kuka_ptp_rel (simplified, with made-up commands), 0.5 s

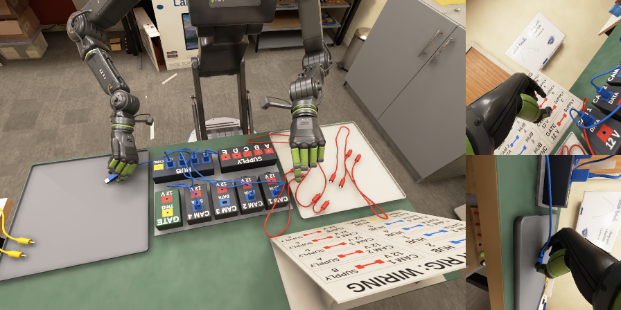R joints -8 55 -21 105 -11 -38 11, 455 -437 16, 40 -65 -64, 85 53 0, 13, tips 14 27 125, 15 66 125, 6 43 74, -10 41 66, -21 39 60. L joints 30 15 -36 95 -4 -40 18, 626 54 166, 66 -4 -75, -67 41 -61, 12, tips 15 -27 124, 15 -66 125, 6 -43 74, -10 -41 66, -21 -39 59. Torso joints 431. Base. Camera 847 -177 625, -54 15 -82, 20 98 5

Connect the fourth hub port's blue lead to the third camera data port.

R: GRIP(0.0)
R: SET_thumb({thumb_x 0.3, thumb_y 7.7, thumb_z 0.2})
R: SET_index({index_x 0.6, index_y -5.9, index_z 0.6})
L: GRIP(12.5)
